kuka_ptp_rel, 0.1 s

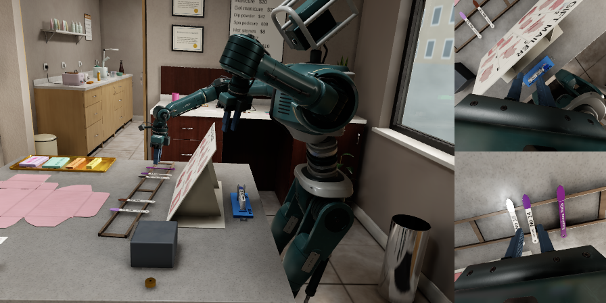R joints 82 33 -106 61 -89 65 -146, 596 -272 79, 10 -2 -100, -9 -100 1, 29. L joints 114 29 -95 132 -81 72 -132, 306 24 302, 15 -21 -97, -81 -58 0, 28. Torso joints 454. Base. Camera 375 1177 547, -6 -96 -28, -100 4 5

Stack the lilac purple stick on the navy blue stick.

R: PTP_REL {A1 -0.08, A2 -0.03, A3 -0.01, A4 -0.07, A5 -0.01, A6 -0.08, A7 -0.03}
L: PTP_REL {A1 -0.14, A2 0.87, A3 -1.99, A4 -3.81, A5 -0.76, A6 -0.19, A7 0.19}
